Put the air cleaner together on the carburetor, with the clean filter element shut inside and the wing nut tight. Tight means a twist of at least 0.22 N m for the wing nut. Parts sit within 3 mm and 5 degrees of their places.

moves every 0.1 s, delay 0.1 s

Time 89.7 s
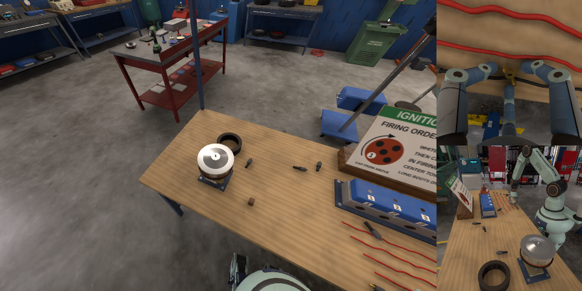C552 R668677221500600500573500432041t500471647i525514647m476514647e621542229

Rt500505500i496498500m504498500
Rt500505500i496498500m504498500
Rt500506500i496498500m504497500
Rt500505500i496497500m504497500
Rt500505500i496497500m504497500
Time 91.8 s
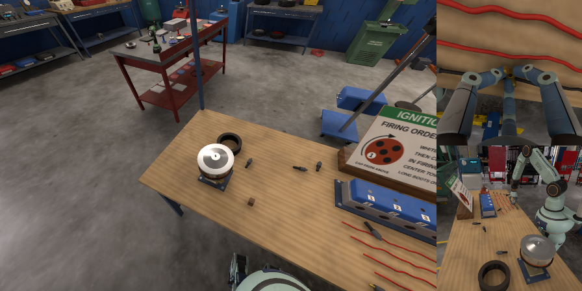C552 R668677221500600500574500433011t500488647i513508647m489506646e621542229

R495475505500481500500
R491468510500481500500
R484468518500480500500
R477474525500481500500
R473479530500481500500
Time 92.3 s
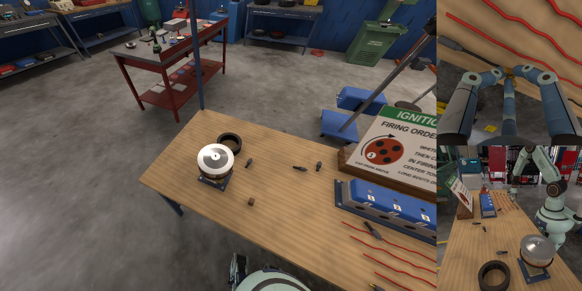C552 R664664226500600500592500461011t500488647i514507647m489506646e611533232

R470483532500480501500
R470486532500481501500
R470487533500481501500
R470487533500481501500
R470486533500481500500
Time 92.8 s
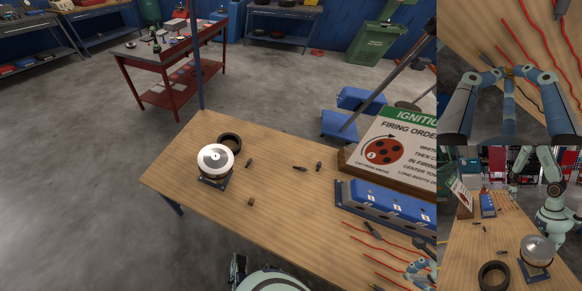C552 R648655243500600499600500496011t500488647i514507647m489506646e595523240

R469486532500481500500
R468487532501481501500
R468488531501481501500i489494495
R468487530500481501500
R467487530500481501500
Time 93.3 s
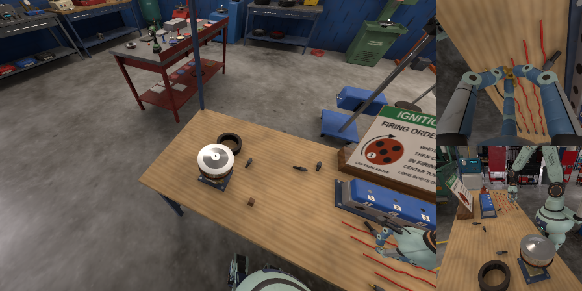C552 R631648261501600499595500532011t500488647i514507647m489506646e579517243

R466487530501480501500
R466488530501480501500
R466488530500481501500
R465488529500481501500i489494494m509497496
R464488529501481501500
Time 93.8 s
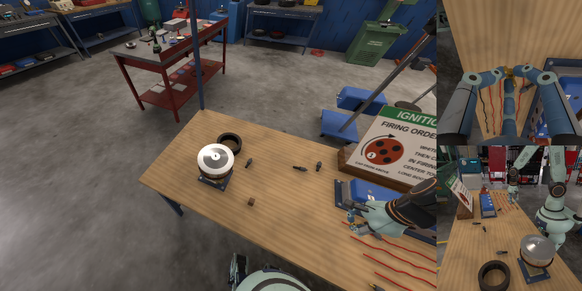C552 R611640278501600499574500567011t500488647i513508647m489506646e564513242

R464488528501481501500
R464489527500481501500
R463489528500480501500
R463490527501480502500
R463490527501481502500
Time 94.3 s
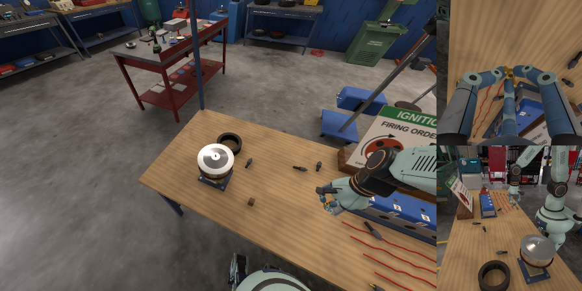C552 R594635292501600499548500587011t500488647i513508647m489507647e558512240

R462490526500481501500
R462490526500481501500
R461491526501481501500
R461491525501481501500
R460492524500480501500
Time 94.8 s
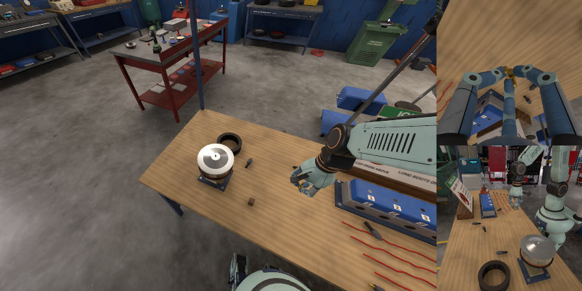C552 R573629306501600499514500599011t500488647i513508647m489507647e556512240

R460493523500480501500
R459493523500481501500
R458493523501481501500
R458493522500480501500
R459494521500481501500
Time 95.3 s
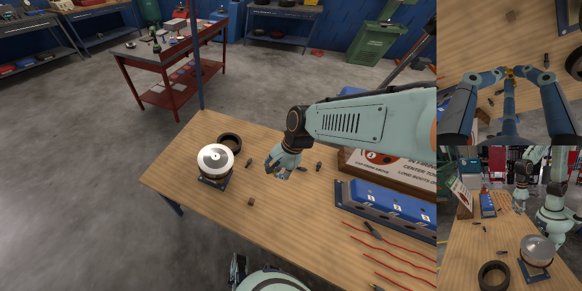C552 R549625319501600500474501597011t500488647i513508647m489507647e552514248

R459495521500481501500
R458496520500481501500
R458497519500481501500
R458498518501481501500
R456499518501480501500
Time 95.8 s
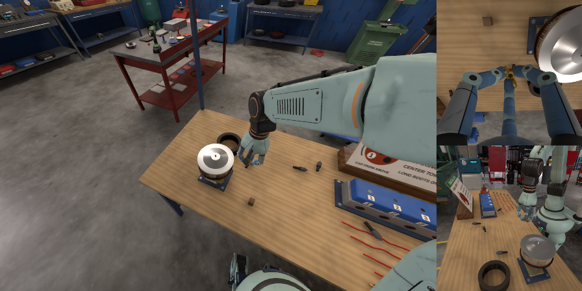C552 R529622329501600499444501583011t500488647i513508647m489507647e547517256

R457500517500481501500
R458501516500481501500
R459503515500481501500
R462505514501481501500
R474509510501481501500
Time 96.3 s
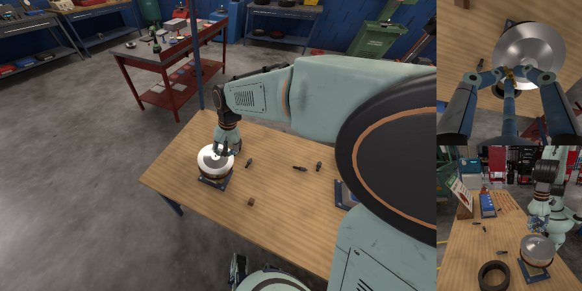C552 R503623339500600499416501554011t500488647i513508647m489507647e535524269

R485512505500481501500
R494508502500488501500
hold
hold
Rt501507497i488493493m508497496
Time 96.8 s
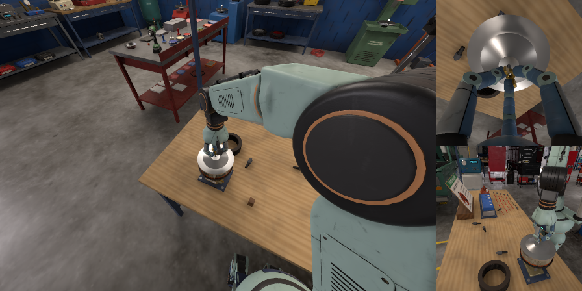C552 R497627341500600499406500535011t500488647i513508647m489507647e533527271

hold
R501501500
R502503500
R502505500
R501506500501500499500
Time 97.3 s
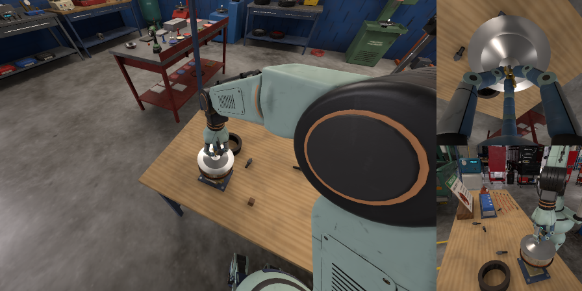C552 R498627341499600499406500535011t500488647i513508647m488507647e533527272

R500507500
R499507499
R500506500
R500505500
R500504500
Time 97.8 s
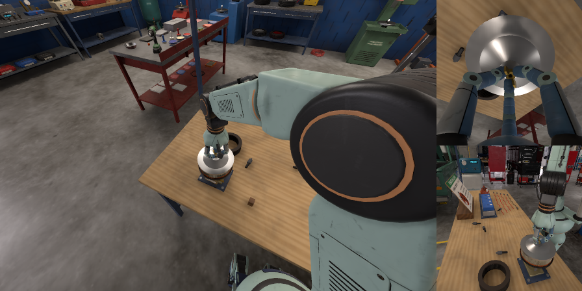C552 R498631341500600500406500535011t500488647i513508647m488507647e533527272

hold
hold
R501501500500523500500
R501501500500546500500t501505497i489493494m510497496
R500501500499555500500
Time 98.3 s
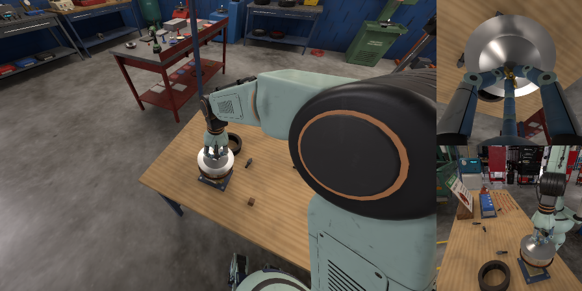C552 R498631341500600501417500556011t500489647i513508647m489508647e533527273

R500501500499554501500
R501501500500554501500
R501501500500551500500t501506498i487495494m507496497
R500501500500532500500
R500501500500511500500
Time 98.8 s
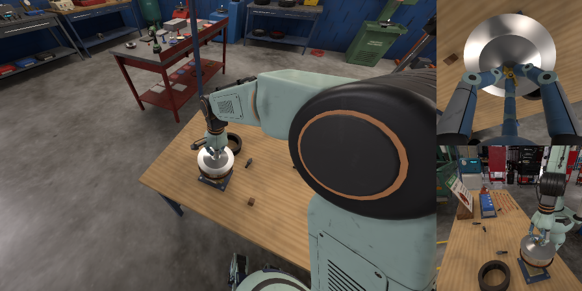C552 R498631341500600500497500600011t500487647i514507647m490507646e533527273

hold
Rt501507497i486495494
Rt501505498i489496496m505497498
R501501501t500502499i496499498m502499499
R501500501t500499500i501500500m499501500
R500498503t500497500i503501500m497502500
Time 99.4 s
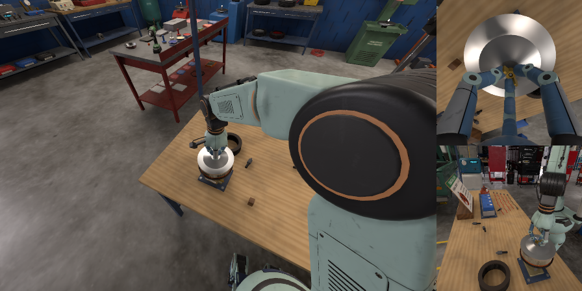C552 R498631341500600500501500600012t500487647i515508647m490507647e533527273

R497496506t500495500i504503500m495503500
R491496510t500485499i511508499m486508500
R485496513t500485498i508506499m485508499
R485497516t500488497m488508498
R492499518i501501500m496502500
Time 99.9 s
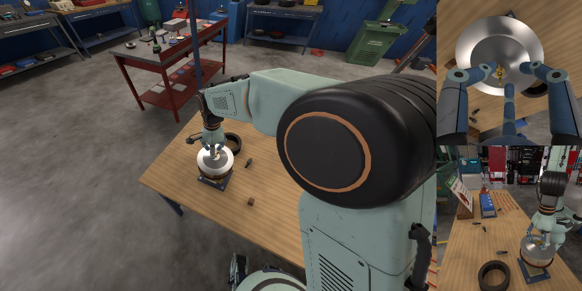C552 R494630346501600500501500600043t500468647i524514647m475514646e530530275

R502500518t500500498m501499500
R510500516t500504499m503498501
R516500510t500507499
R520500503t500509499m502499500
R523500494t500509500
